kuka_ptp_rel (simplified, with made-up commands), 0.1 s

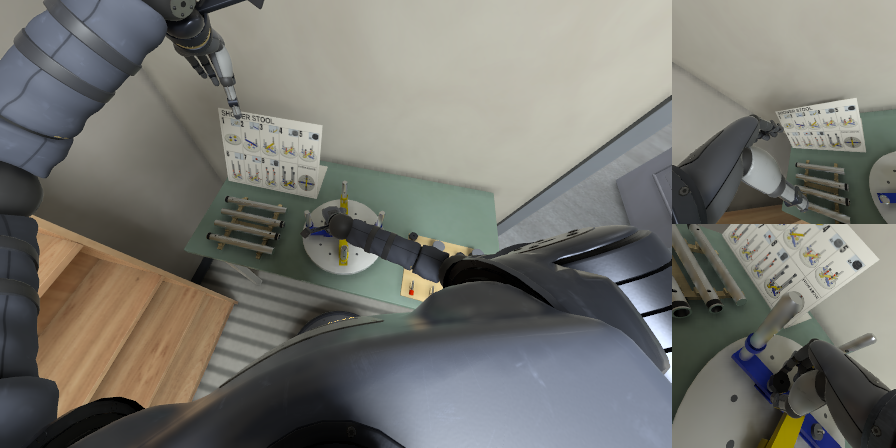R joints 10 21 -45 90 -8 -60 57, 479 -130 72, 0 0 -100, 100 -10 0, 16, tips 14 24 125, 16 65 126, 7 44 70, -10 41 63, -22 40 57. L joints 87 17 -67 91 52 -98 63, 603 24 539, 0 0 -100, -100 0 0, 96, tips 15 12 123, 21 -106 124, 4 -106 125, -13 -107 122, -28 -104 102. Torso joints 845. Base. Head -20 62. Camera 111 -22 819, 44 -16 -88, -34 -94 0

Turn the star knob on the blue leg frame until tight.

R: PTP_REL {A1 0.03, A2 -0.02, A3 0.00, A4 -0.05, A5 0.01, A6 0.00, A7 -0.01}
R: GRIP(1.5)
R: SET_thumb({thumb_x -5.1, thumb_y -22.6, thumb_z 5.0})
R: SET_index({index_x -3.6, index_y 20.6, index_z 6.0})
L: PTP_REL {A1 -0.01, A2 0.00, A3 0.00, A4 -0.05, A5 0.00, A6 0.03, A7 -0.03}
